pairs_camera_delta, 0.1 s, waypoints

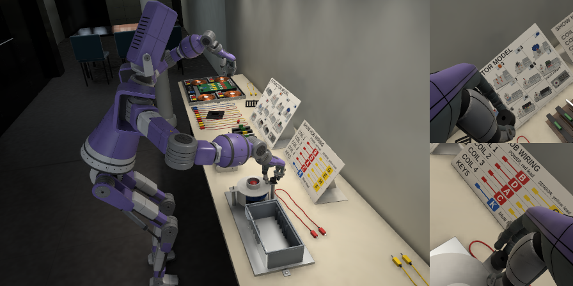R 237 148 1268, 6 87 49, 85 -30 43, 37, tips 15 21 124, 24 72 126, 7 73 125, -10 40 66. L 81 -384 1708, 7 87 49, -100 8 0, 12, tips 17 -27 124, 16 -63 126, 7 -45 63, -10 -43 56. Base. Camera 883, -6 -87 -49

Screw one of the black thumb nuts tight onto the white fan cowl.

R: position x=+0 y=+1 z=-3 rotation rx=-0.8 ry=-6.1 rz=-3.9 grip=+1 thumb thumb_x=+0 thumb_y=+0 thumb_z=+0 index index_x=+1 index_y=+0 index_z=+0 middle middle_x=+0 middle_y=+0 middle_z=+0 ring ring_x=+0 ring_y=+0 ring_z=+0 | L: position x=+0 y=+0 z=+0 rotation rx=+0.0 ry=+0.2 rz=+0.4 grip=-12 thumb thumb_x=+2 thumb_y=-17 thumb_z=-5 index index_x=+2 index_y=+16 index_z=-5 middle middle_x=+0 middle_y=+0 middle_z=+0 ring ring_x=+0 ring_y=+0 ring_z=+0 | base forward=+0 left=+0 turn_left=+0.0
